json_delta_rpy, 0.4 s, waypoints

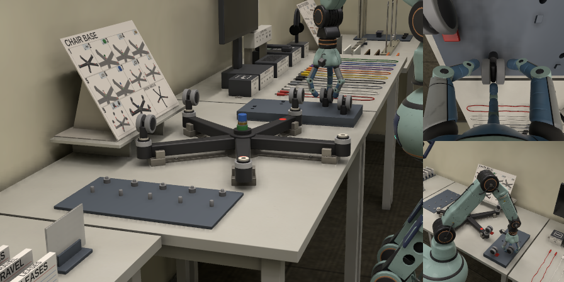R 328 -263 73, -1 1 -100, 86 -50 -1, 57, tips 0 -37 146, 31 18 146, -32 19 147. Base. Camera -111 2016 582, 34 -90 -28, -94 -34 -2

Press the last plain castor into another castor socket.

{"arm": {"position": {"x": 0.0, "y": 0.0, "z": -4.0}, "rotation": {"roll": 0.1, "pitch": -0.3, "yaw": 0.5}, "grip": 0.19, "thumb": {"thumb_x": 0.0, "thumb_y": 12.7, "thumb_z": -2.6}, "index": {"index_x": -14.2, "index_y": -8.8, "index_z": -3.5}, "middle": {"middle_x": 14.9, "middle_y": -9.5, "middle_z": -3.8}}, "base": {"forward": 0.1, "left": 0.2, "turn_left": 0.0}}
